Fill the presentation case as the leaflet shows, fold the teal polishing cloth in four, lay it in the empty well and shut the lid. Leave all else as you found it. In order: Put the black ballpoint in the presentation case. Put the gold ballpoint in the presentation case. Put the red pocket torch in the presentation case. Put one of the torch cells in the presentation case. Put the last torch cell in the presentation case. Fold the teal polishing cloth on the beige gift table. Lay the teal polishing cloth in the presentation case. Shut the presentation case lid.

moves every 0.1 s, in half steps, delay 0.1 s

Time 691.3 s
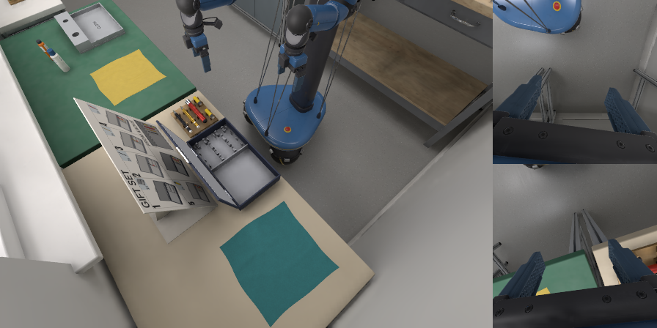C563 R447665448500600500549500413094e488623515 L532665421500600500549500413094e581630479

hold
R500494500 L500494500
R500480500e500482500 L500480500e500482500
R500464500e500464500 L500464500e500464500
R500458500e500456500 L500458500e501456502
R501464502e501460502 L501464502e501458502
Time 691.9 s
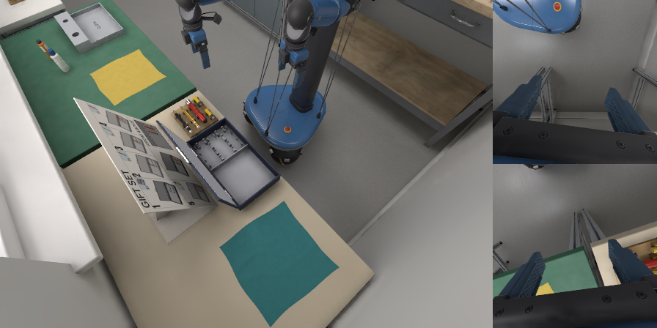C563 R447658448500600500549500413094e488616515 L532658421500600500549500413094e581624479

R501476502e501474502 L501476502e501472502
R500492500 L500492500
hold
hold
hold
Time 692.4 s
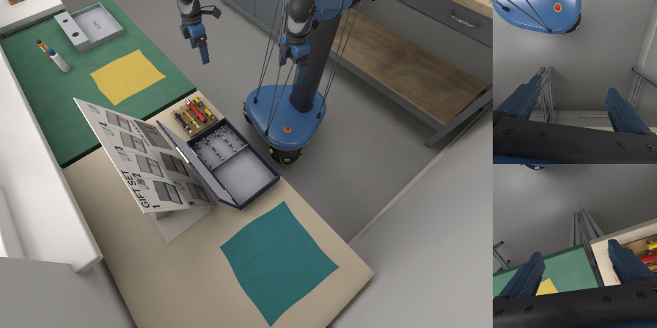C563 R447656448500600500549500413094e488613515 L532655421500600500549500413094e581621479

hold
B501502501
B504509503
B508520507
B511531511
B515540514
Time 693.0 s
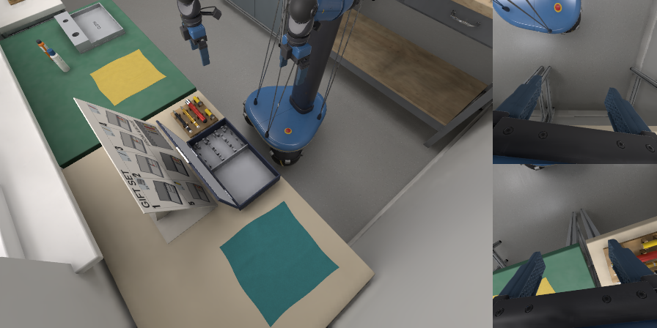C563 R449655441500600499550499413094e490613505 L534655416500600499550499413094e583621471

B518548517
B521554519
B522558521
B522560522
B522560521
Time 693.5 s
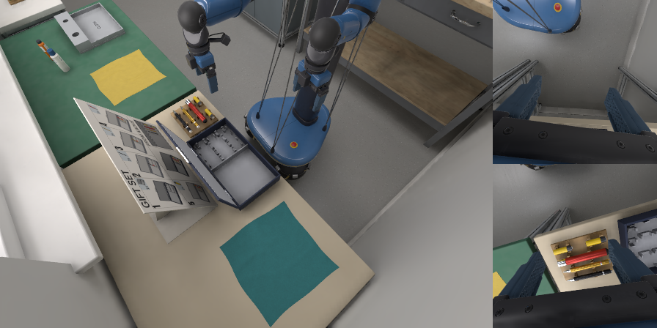C563 R460655403500600500556500417094e496613469 L547655383500600500556500417094e592621442

B521557520
B520553519
B518547517
B515539514
B511529511
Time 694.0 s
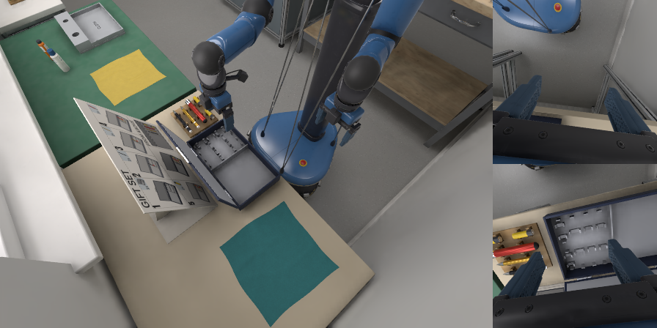C563 R474656365500600500562500421094e504613435 L562656351500600500562500421094e602621416

B507518507
B503508503
hold
R498498507
hold
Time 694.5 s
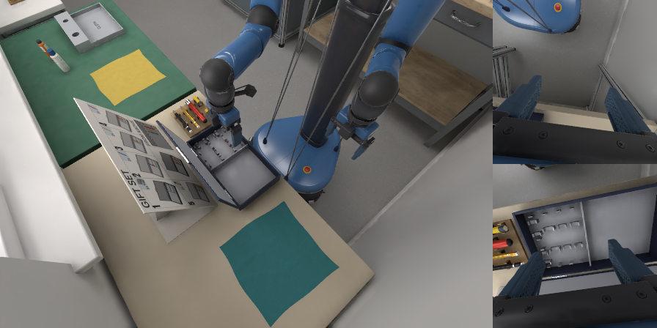C563 R477655357500600500563500422094e506613430 L566655345500600500563500423094e604621411

hold
hold
hold
hold
hold
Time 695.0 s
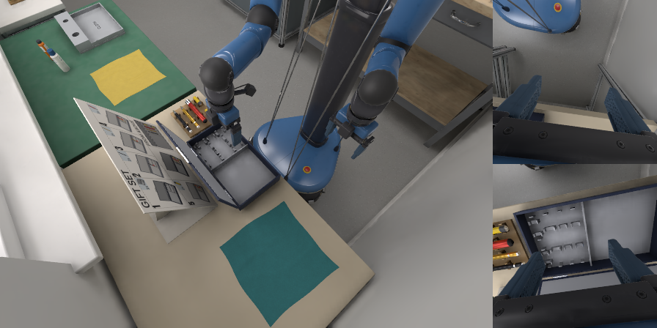C563 R477655356500600500563500423094e506613430 L566656345500600500563500423094e604621411

R483502514500486500460
R466504524500468500460
R452508533500456500460
R443508538500448500460
R437508544500442500460
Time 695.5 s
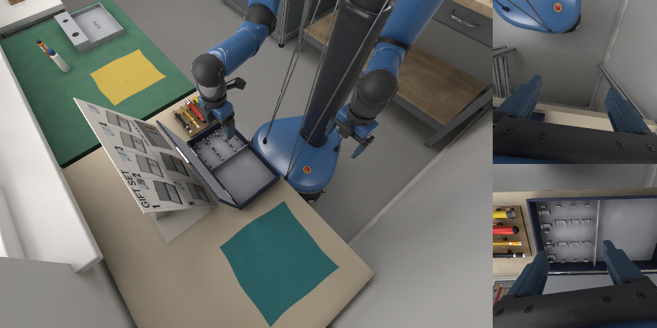C563 R469657363500600500581500441065e503614434 L566655345500600500563500423094e604621411

R434510546500438500463
R434510546500438500500
R434510546501438502500
R436510545501438502500
R437510546500440500500
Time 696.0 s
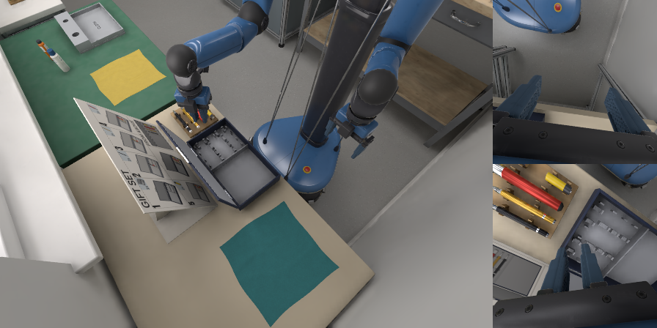C563 R451659375500600500600500496021e497615439 L565655345500600500563500423094e604621411

R436512545500440500500
R436514545500440503500
R439514542500442503500
R446516539500448500500
R460524530500462500500
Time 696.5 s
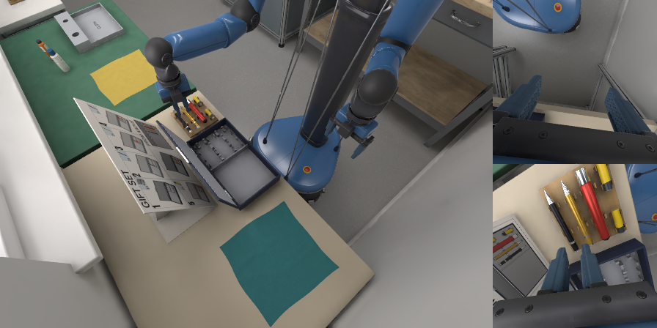C563 R434663387500600500587500550021e490614442 L565655345500600500563500423094e604621411

R473530518501476502500
R488520508501488502500
hold
hold
hold
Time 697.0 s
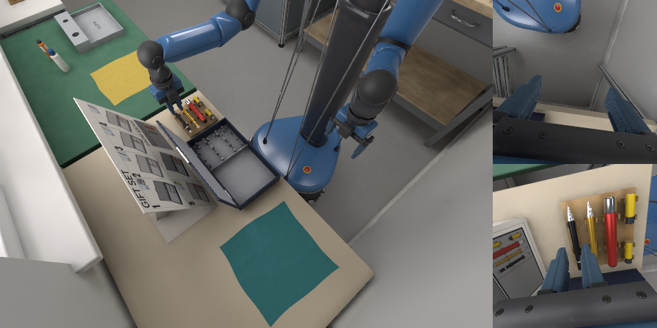C563 R429668390500600500578500563021e489613443 L565655345500600500563500423094e604621411

R501500502
R500510500
R498526501
R498538501
R501544502500498500500
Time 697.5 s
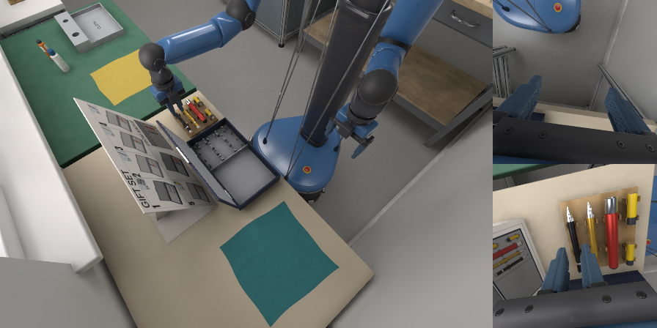C563 R429672390500600500578500563021e489613443 L565655345500600500563500423094e604621411

R501544502
R500542500
R500534500
R500526500
R500518500
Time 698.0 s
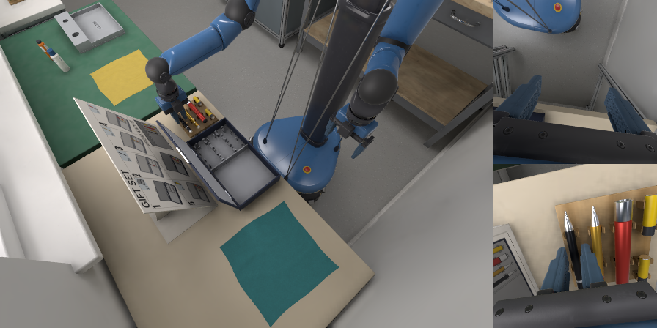C563 R429683391500600500577500563021e488613442 L565655345500600500563500423094e604621411

hold
hold
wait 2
R500500500500500500479
hold
hold
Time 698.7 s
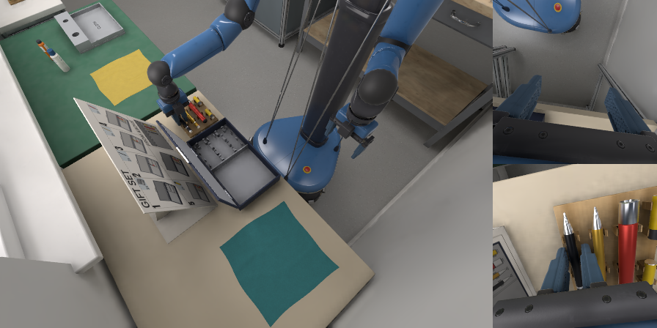C563 R428685391500600500577500563021e488613442 L565655345500600500563500423094e604621411

hold
hold
hold
hold
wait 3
R501472502
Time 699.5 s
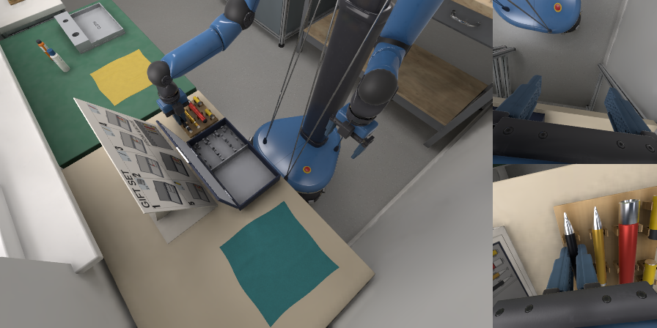C563 R428685390500600500577500563011e488613442 L565655345500600500563500423094e604621411

R506444498500504500500
R524444482500522500500
R545456466499542498500
R558470457499554498500
R561484455502556499500
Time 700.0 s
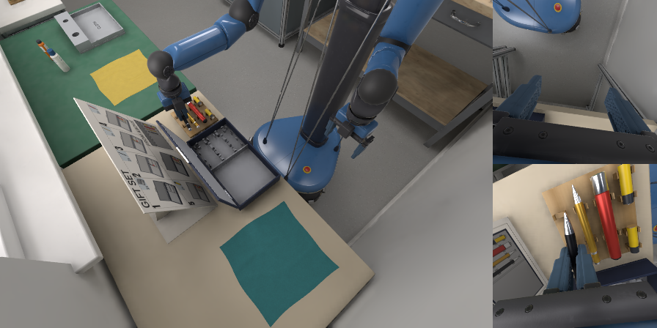C563 R437672384500600499592501540011e493615442 L565655345500600500563500423094e604621411

R563492454502558499500
R562494452499558498500
R560496453499558498500
R560496453500558500500
R562496452500558500500
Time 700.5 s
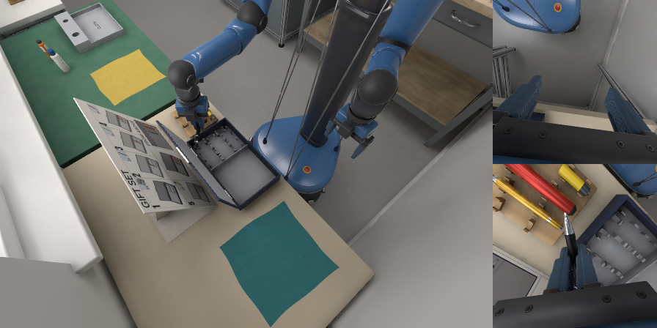C563 R454671371500600500599500486011e499615437 L565655345500600500563500423094e604621411

R562498452499558498500
R559498452499558498500
R556498452500558500500
R551496456500554500500
R544496459499546498500
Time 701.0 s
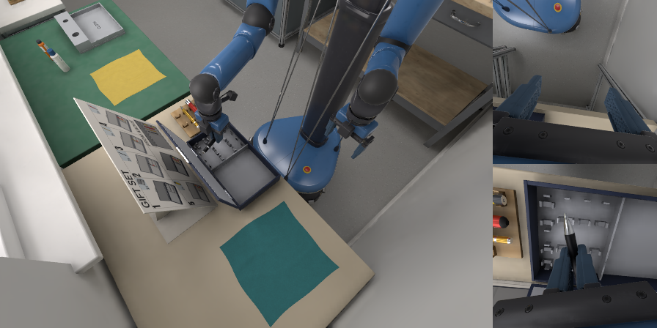C563 R470670358500600500577500437011e504613431 L565655345500600500563500423094e604621411

R534508468499534498500
R521518479500524500500
R509512489500512500500
R503504497
hold
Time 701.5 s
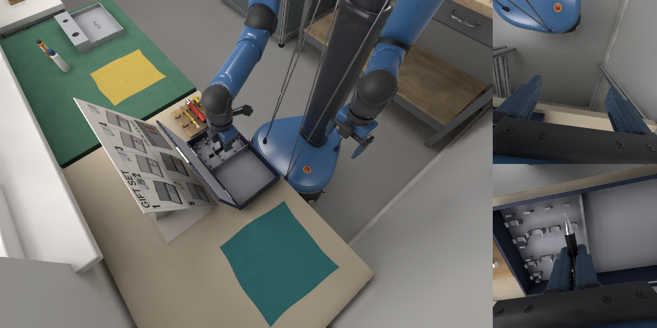C563 R475673353500600500564500423011e505612428 L565655345500600500563500423094e604621411

hold
R500514503
R500528503500502500500
R498534501
R498534501
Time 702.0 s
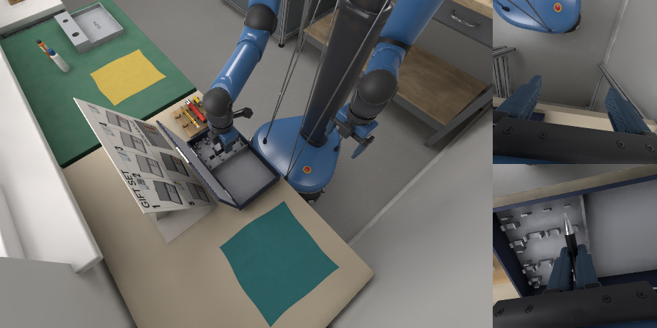C563 R475678354500600500563500422011e505612428 L566655345500600500563500423094e604621411

R501532502
R501526502
R500520500
R500516500
hold
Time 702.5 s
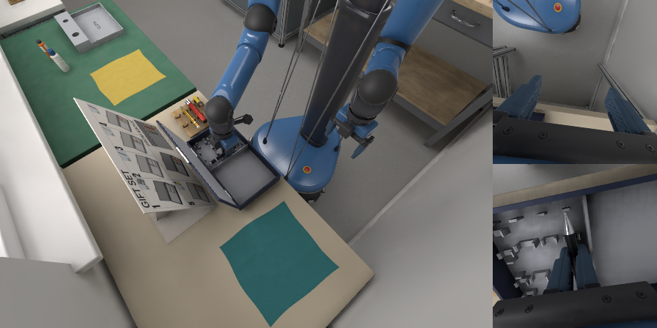C563 R475685354500600500563500423011e504611427 L566655345500600500563500423094e604621411

R500502500
hold
hold
R500498500500500500510
R500498500500500500506
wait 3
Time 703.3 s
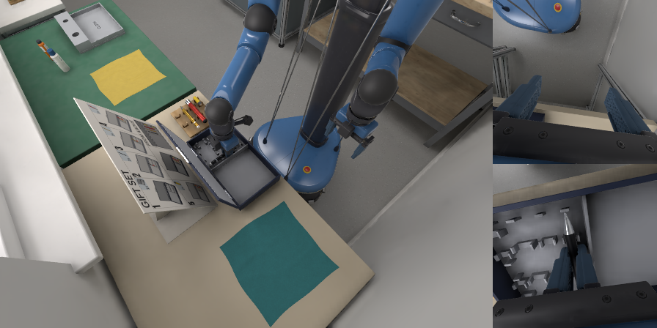C563 R475685354500600500563500423014e504611427 L565655345500600500563500423094e604621411

hold
hold
hold
R500472500500500500503
R497444503500496500500
R483436517500482500500
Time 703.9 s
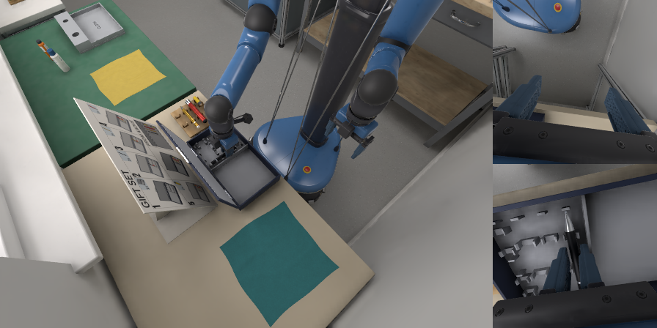C563 R475679354500600500564500423017e505612428 L565655345500600500563500423094e604621411

R469446535500464500500
R457466548500450500500
R449486554501444502500
R446496557501442502500
R446500557503440500500
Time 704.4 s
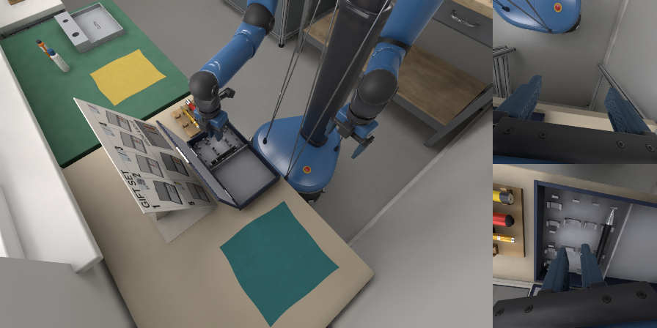C563 R463671366500600499591500459020e502615436 L565655345500600500563500423094e604621411

R448500556503440500500
R451498556500442500500
R449498557500442500500
R448498556501440502500
R448498556501440502500
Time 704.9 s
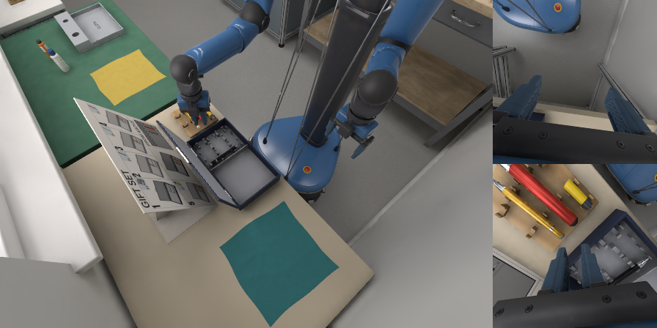C563 R449671382500600500599500515020e499617443 L566655345500600500563500423094e604621411

R449496554500440500500
R451496550500444500500
R457500545501452502500
R468512533501464502500
R480522523500476500500
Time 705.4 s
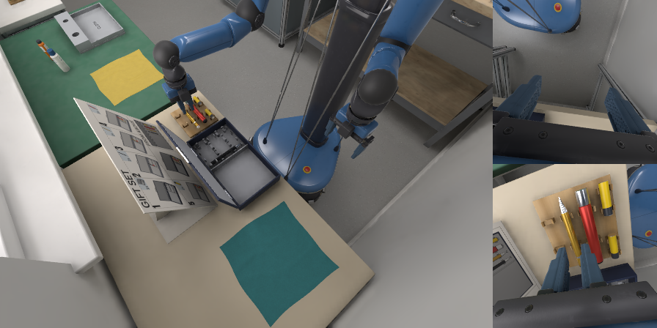C563 R436672394500600500581500559020e496618448 L565655345500600500563500423094e604621411

R491514511500488500500
R497504503
hold
hold
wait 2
R500516500
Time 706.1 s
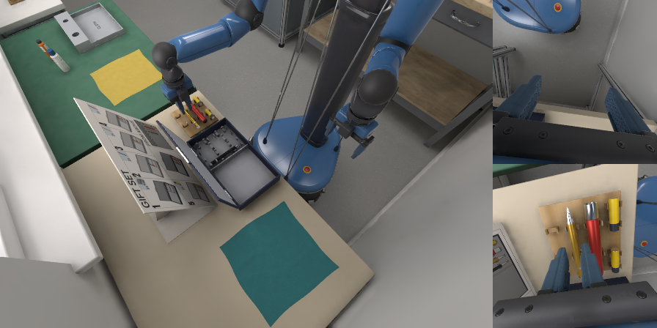C563 R435673396500600500578500563020e495618448 L566655345500600500563500423094e604621411

R500534500
R500540500
R500538500
R500532500
R500522500
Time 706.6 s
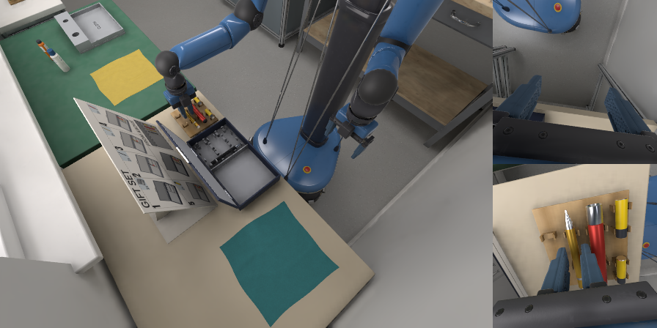C563 R435683396500600500578500563020e495617448 L565655345500600500563500423094e604621411

R500510500
hold
hold
R501500502500500500479
hold
R500500500
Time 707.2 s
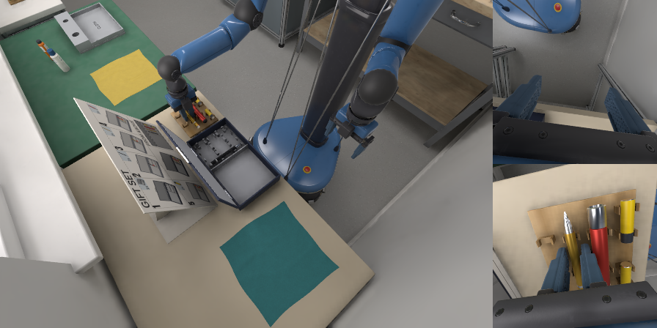C563 R435685396500600500578500563020e495617448 L565655345500600500563500423094e604621411

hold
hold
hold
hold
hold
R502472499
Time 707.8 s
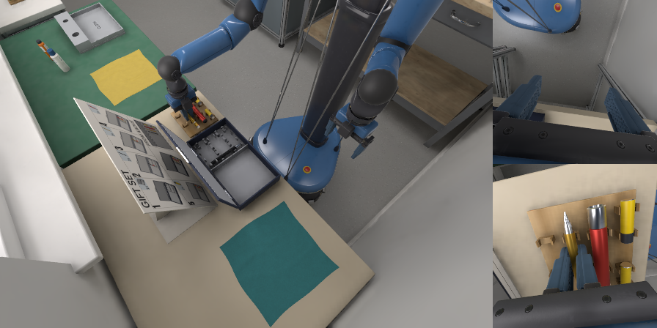C563 R435685396500600500578500563011e495617448 L565655345500600500563500423094e604621411

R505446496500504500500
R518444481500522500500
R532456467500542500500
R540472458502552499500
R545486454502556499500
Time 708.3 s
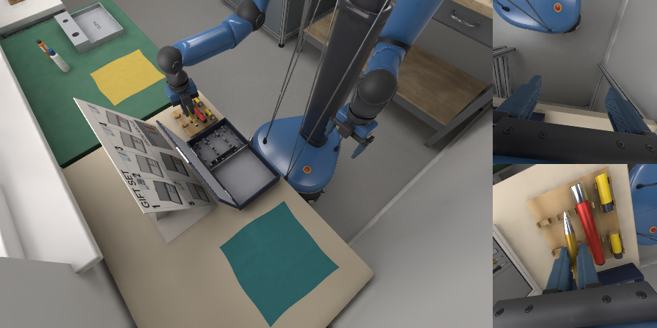C563 R441673389500600500592500540012e497618446 L566655345500600500563500423094e604621411

R545492454500558500500
R545492454497558500500
R545494454499558498500
R545496454500558500500
R546498455500558500500
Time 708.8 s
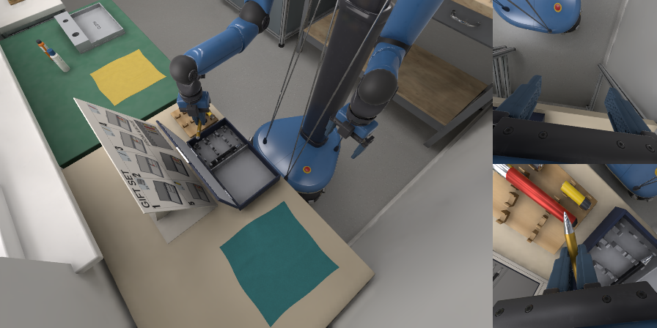C563 R454671376500600500599501485011e500617441 L565655345500600500563500423094e604621411

R545500454499558498500
R545498454499558498500
R545496454500558500500
R541496456500552500500
R537498460500546500500
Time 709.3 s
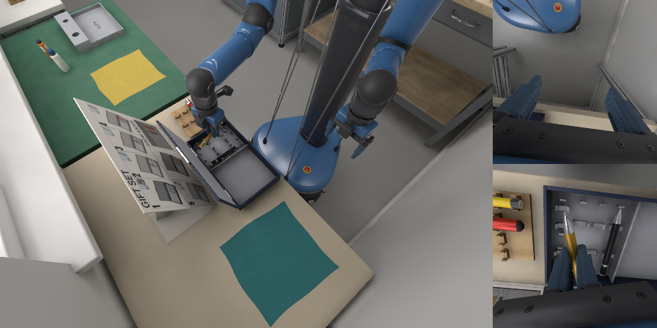C563 R466671364500600501577501437011e503615434 L565655345500600500563500423094e604621411

R529506472497536500500
R518516484497524500500
R509514492500512500500
hold
hold
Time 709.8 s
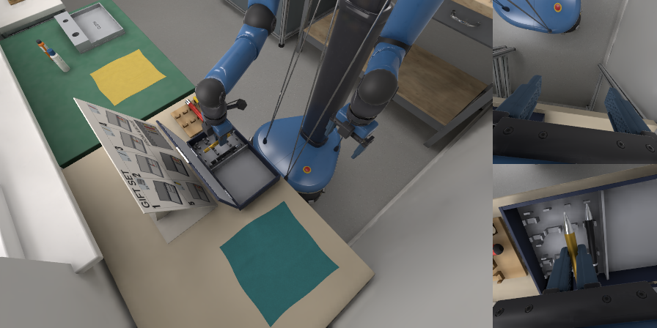C563 R471673359500600500563500423011e504614432 L565655345500600500563500423094e604621411

hold
R500514500
R500528500
R500534500
R498534501
R498530501
